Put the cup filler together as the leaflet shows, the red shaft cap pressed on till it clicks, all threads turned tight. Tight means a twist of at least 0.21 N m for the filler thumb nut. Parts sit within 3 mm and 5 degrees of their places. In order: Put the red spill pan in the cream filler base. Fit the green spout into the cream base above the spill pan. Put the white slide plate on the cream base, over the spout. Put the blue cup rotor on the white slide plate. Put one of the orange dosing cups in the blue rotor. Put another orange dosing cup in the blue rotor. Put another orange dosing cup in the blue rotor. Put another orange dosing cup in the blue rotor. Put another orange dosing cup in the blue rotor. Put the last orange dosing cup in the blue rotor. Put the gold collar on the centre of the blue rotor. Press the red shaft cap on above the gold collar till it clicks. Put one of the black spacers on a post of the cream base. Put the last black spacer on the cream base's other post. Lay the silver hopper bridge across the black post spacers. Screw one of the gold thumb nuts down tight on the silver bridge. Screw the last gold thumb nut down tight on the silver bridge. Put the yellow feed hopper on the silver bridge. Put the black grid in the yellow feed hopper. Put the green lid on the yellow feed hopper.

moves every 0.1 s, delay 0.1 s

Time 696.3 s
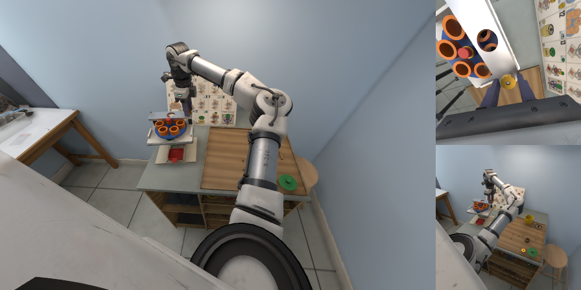C548 R465600388502600500485500599037e530557329

R500500500499445500500
R500500500500446500500
R500500500500446500500
R500500500500445500500
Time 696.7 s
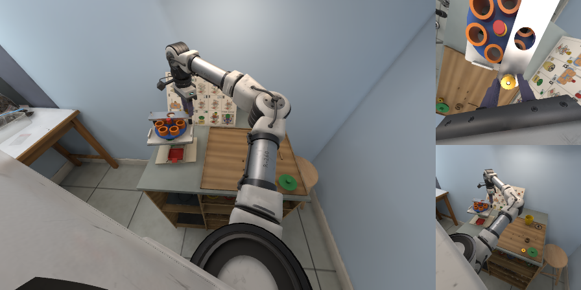C548 R465600388502600500425501566037e530559329

R500500500500445500500
R500500500500446500500
R500500500499446500500e499495499
R500500500499445500500
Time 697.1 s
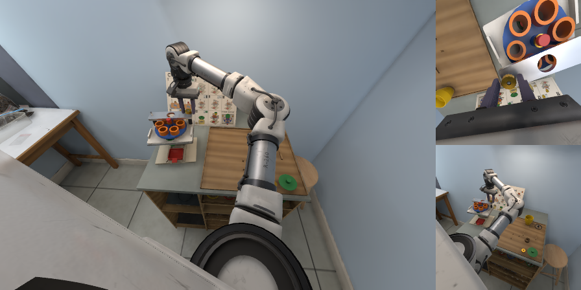C548 R465600388502600500402501482037e530559329

R500500500500449500483
R500500500500467500500
R500500500500486500500
hold
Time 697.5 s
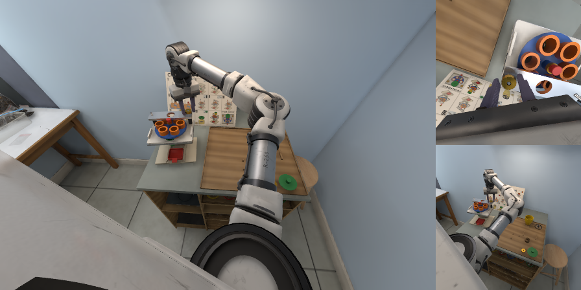C548 R465600388502600500417501444030e530559329

hold
hold
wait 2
R501500501500522500490
R501500501500545500500
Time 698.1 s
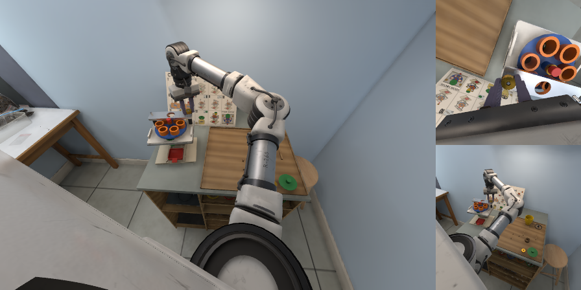C548 R465600388501600500411501454027e530559329

R501500501501554500500
R501500501501555499500
R501500501500556499500
R501500501500556500500
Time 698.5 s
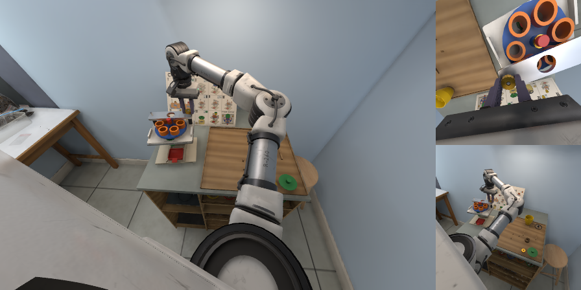C548 R465600388501600500409501541027e530557329

R501500501500555500500
R501500501500555499500
R501501501501555499500
R501501501501556499500
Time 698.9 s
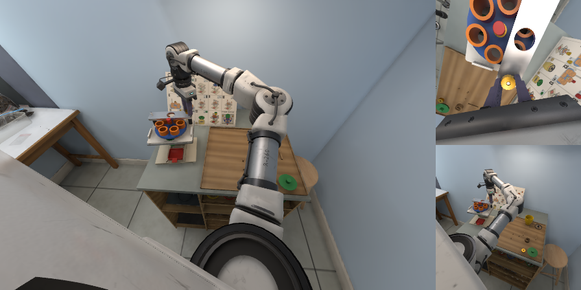C548 R465600388501600500457501590027e530554328

R501501501500556499500
R501501500500555500500
R501501500500555499500
R501501500500555499500
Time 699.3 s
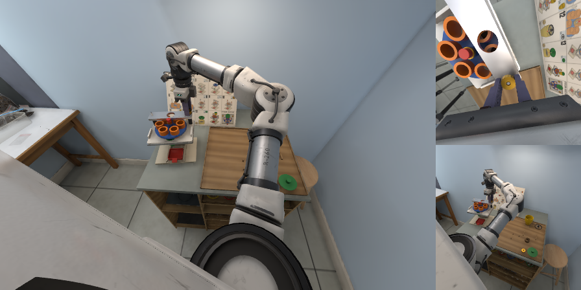C548 R465600388501600500535500594027e530551327

R501501500500555499500
R501501500500555499500
R501501500501555499500
R501501500500555499500
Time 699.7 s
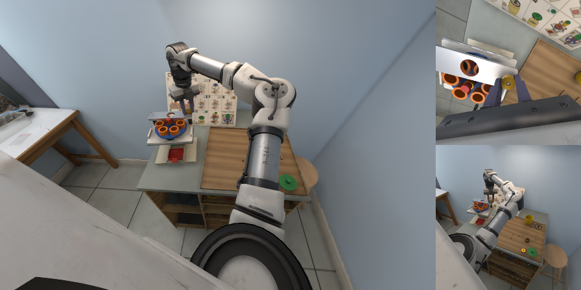C548 R465600388501600500596499530027e530548326

R501501500500555499500
R501501500500555499500e500499499
R501501500500554499500
R500501500500554499500
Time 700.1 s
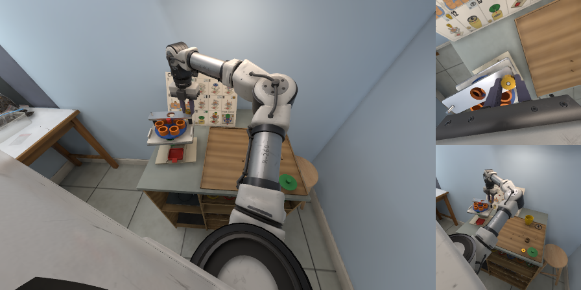C548 R465600388501600500588499452027e529546326

R500501500500555499500e500501500
R500501500500555499500e501506502
R500501500500555499500
R500501500500555499500
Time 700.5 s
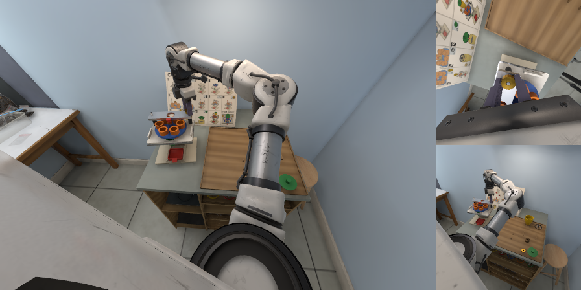C548 R465600388501600500535500406027e529546325

R500501500500554499500
R500501500500551500510
R500501500500533500500
R500501500500514500500
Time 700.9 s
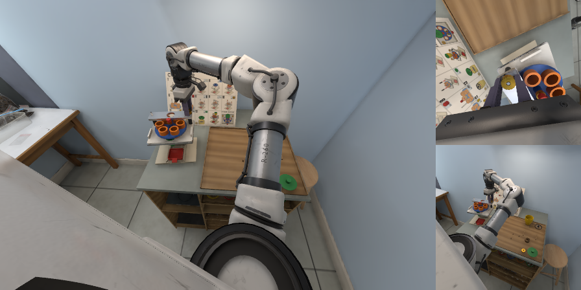C548 R465600388501600500467500406027e528542324

hold
hold
hold
R500499500
hold
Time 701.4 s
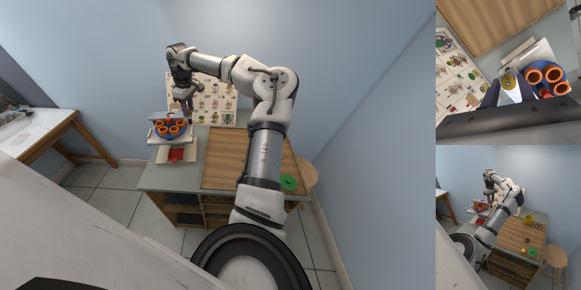C548 R465600388501600500466500406037e528542324

hold
R500500500500478500500
R500500500500455500500
R500500500500446500500
R500500500500446500500
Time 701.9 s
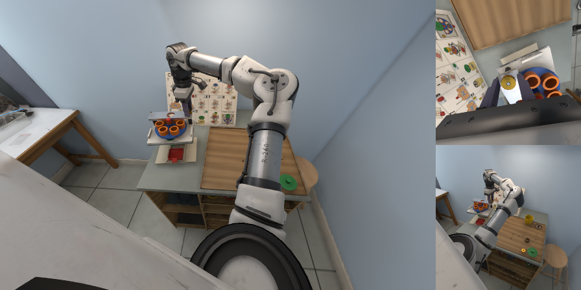C548 R465600388501600500507500400037e529545325

R500500500500445500500
R500500500500445500500
R500500500500446500500
R500500500500446500500
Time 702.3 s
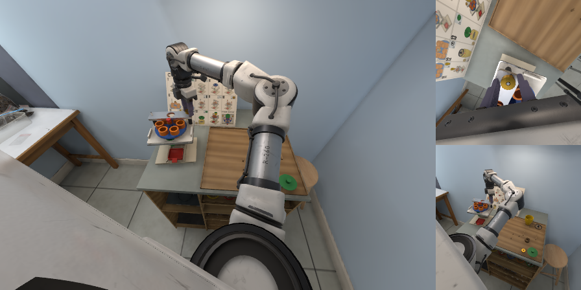C548 R465600388501600500583499444037e530549326

R500501500500445499500
R500500500500445500500
R500500500499445500500
R501500500500446500500
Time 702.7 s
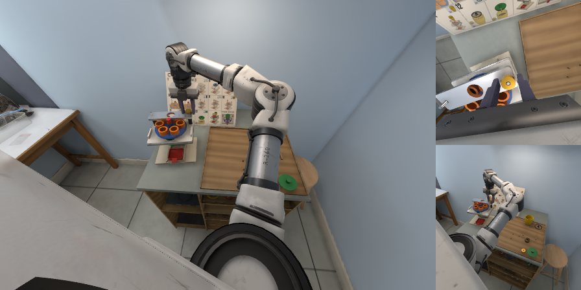C548 R465600388501600500599499511037e530552327

R500500500500446500500
R500500500500445500500
R499500500499445500500
R500500500500446500500
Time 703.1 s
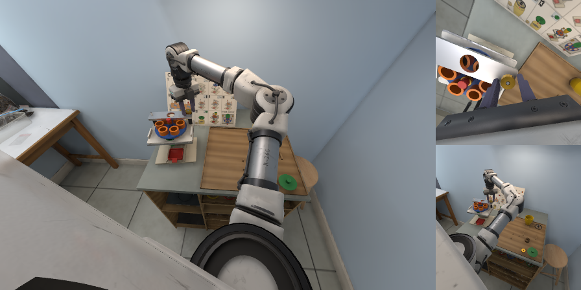C548 R465600388502600500561499579037e530555328

R500500500500446500500
R500500500500445500500
R500500500499445500500
R500500500499445500500
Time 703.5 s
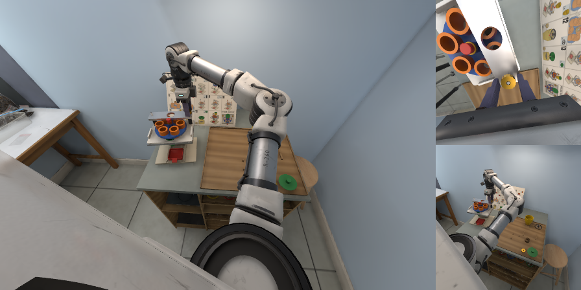C548 R465600388502600500475501597037e530557329

R500500500500445500500
R500500500500446500500
R500500500500446500500
R500500500499445500500
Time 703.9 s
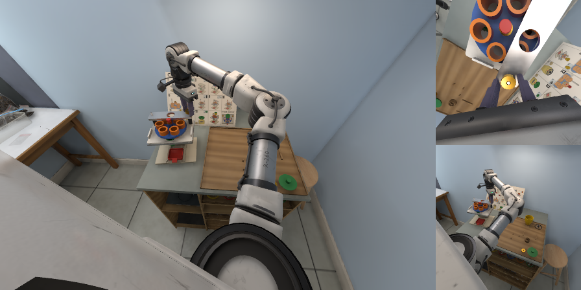C548 R465600388502600500413501550037e530559329

R500500500499445500500
R500500500500446500500
R500500500500446500500
R500500500500449500483
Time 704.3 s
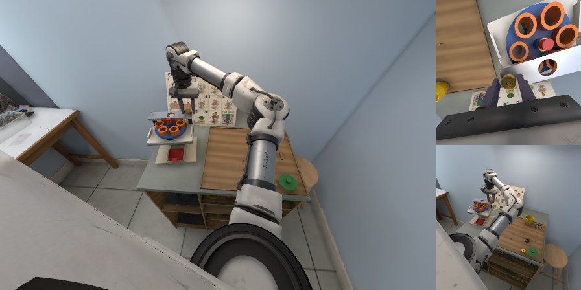C548 R465600388502600500402502482037e530561330

R500500500500466500500
R500500500500486500500
hold
hold
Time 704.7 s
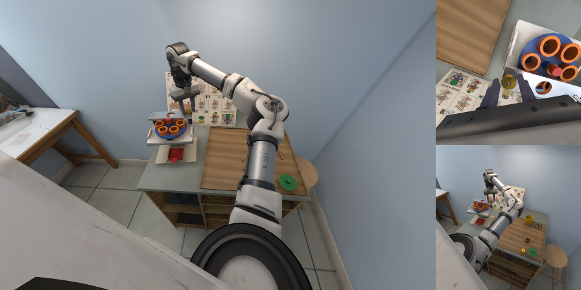C548 R465600387501600500417501444028e530561330

hold
hold
hold
R501500501500522500490
R501501501500545500500e501489497
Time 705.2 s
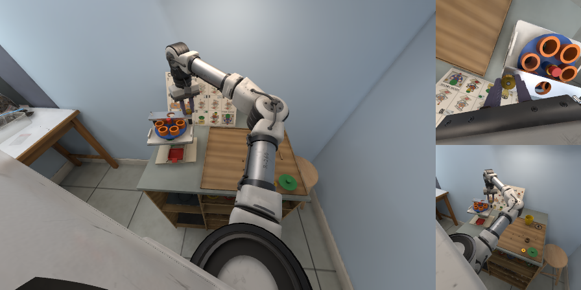C548 R465600388501600500407501463028e530561330

R501501501500554500500
R501501501500555500500
R501501501500555500500
R501501501500555499500
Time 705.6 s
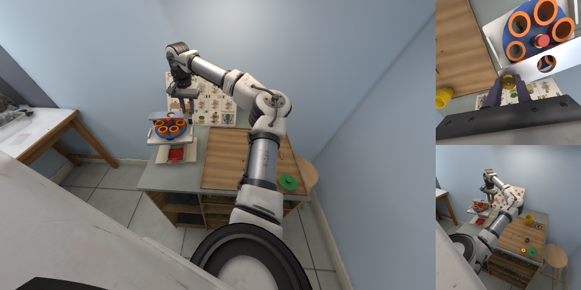C548 R465600388501600500405501531028e530557329

R501501501500556499500
R501501501501556500500
R501501501501555500500
R501501500500555499500
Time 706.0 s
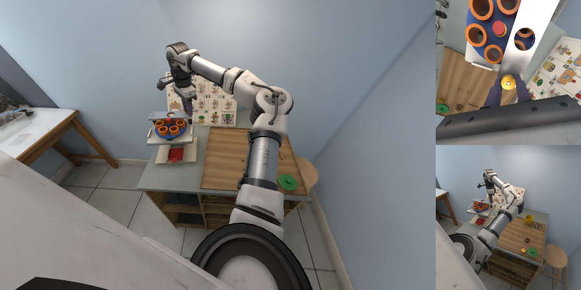C548 R465600388501600500466501594028e530554328

R501501500500556499500
R501501500500556499500
R501501500500555500500
R501501500500555500500e500496499
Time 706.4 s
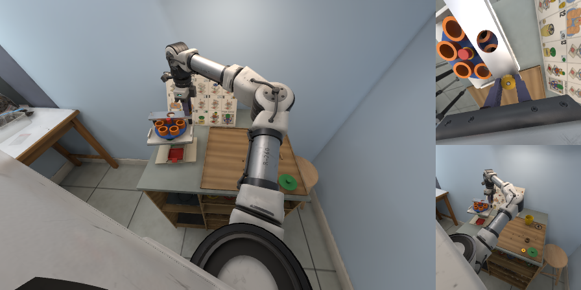C548 R465600388501600500545500589028e530551327

R501501500500555499500
R501501500500555499500
R501501500500555499500
R501501500500555499500
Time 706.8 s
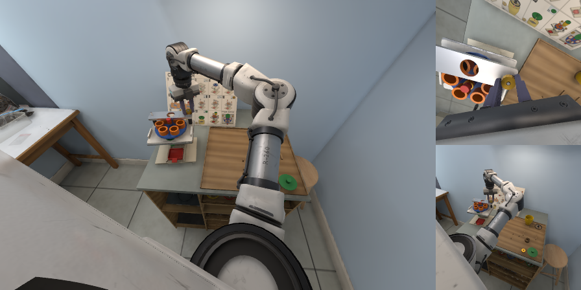C548 R465600388501600500596499529028e530549326

R501501500500555499500
R501501500500554499500
R501501500500554499500e499496499
R501501500500555499500
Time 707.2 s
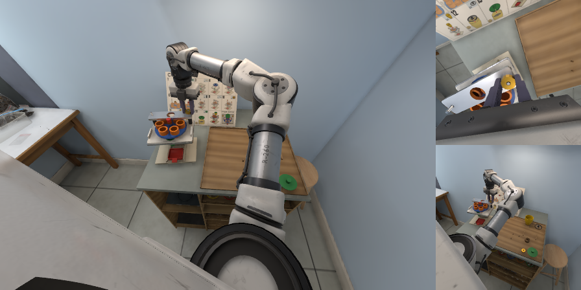C548 R465600388501600500592499461028e529546325

R501501500500555499500e500504502
R500501500500555499500
R500501500500555499500e499499499
R500501500500555499500
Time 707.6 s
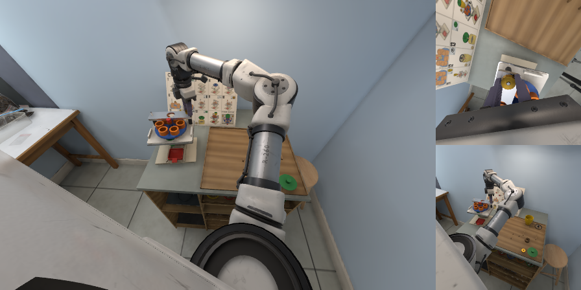C548 R465600388502600500525500403028e529546325

R500501500500554500500
R500501500500551500510
R500501500500533500500
R500501500500514500500
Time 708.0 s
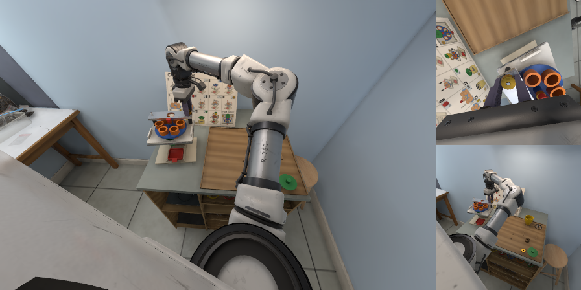C548 R465600388501600500469500405027e528542324

hold
hold
hold
hold
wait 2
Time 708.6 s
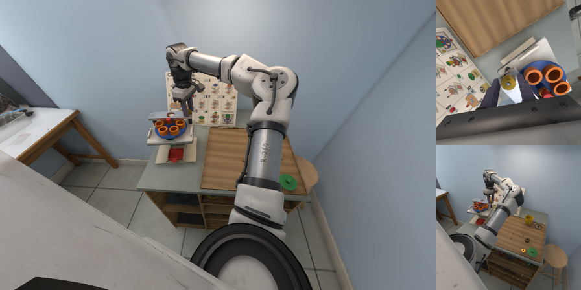C548 R465600388501600500466500406038e528542324

R500500500500478500500
R500500500500455500500
R500500500500446500500
R501500500500446500500
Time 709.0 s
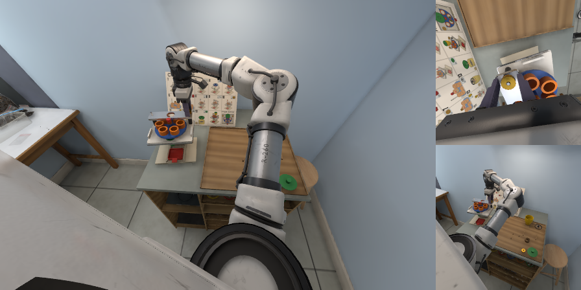C548 R465600388502600500517500401038e529545325

R500500500500445500500
R500500500500445500500
R500500500500445500500
R500500500500446500500
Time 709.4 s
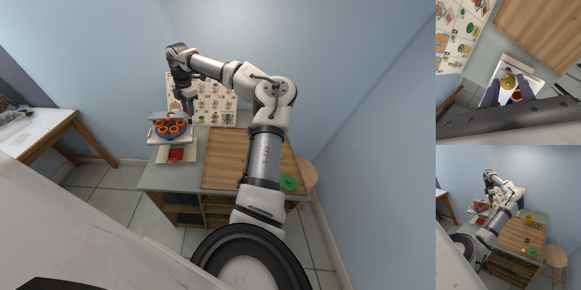C548 R465600388501600500583499444038e530549326

R500500500499446500500
R500500500500445500500
R500500500500445500500
R500500500500446500500
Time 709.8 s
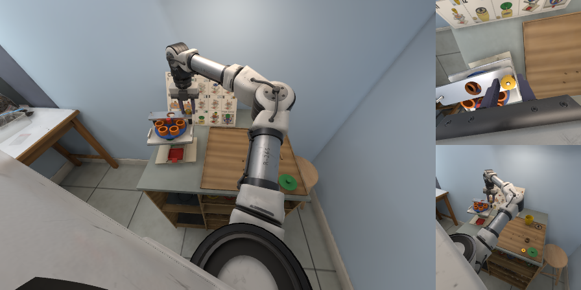C548 R465600388502600500598498521038e530552327

R500500500500446500500
R500500500500445500500
R500500500499445500500
R500500500500445500500
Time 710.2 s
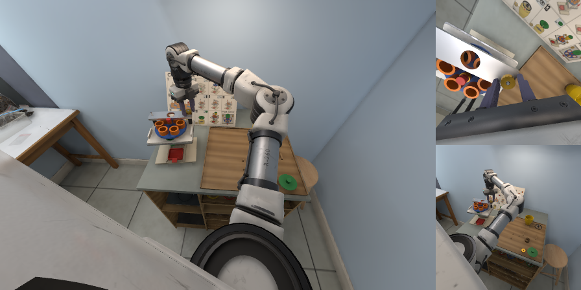C548 R465600388502600500544500590038e530555328

R500500501500446500500
R500500500500446500500
R500500500499445500500
R500500500500445500500
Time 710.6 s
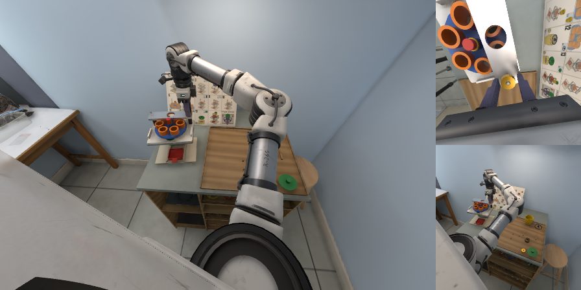C548 R465600388502600500475501597038e530557329

R500500500500446500500
R500501500500446500500
R500500500499445500500
R500500500499445500500
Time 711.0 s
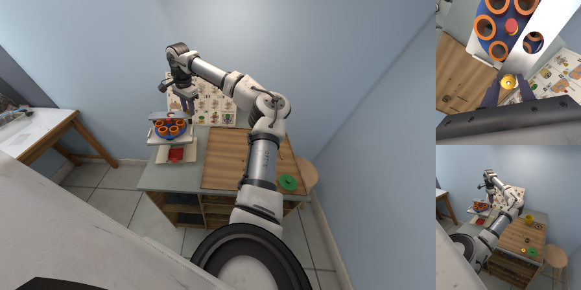C548 R465600388502600500409502540038e530559329

R500500500500445500500
R500500500500445500500
R500500500500446500500
R500500500500449500483
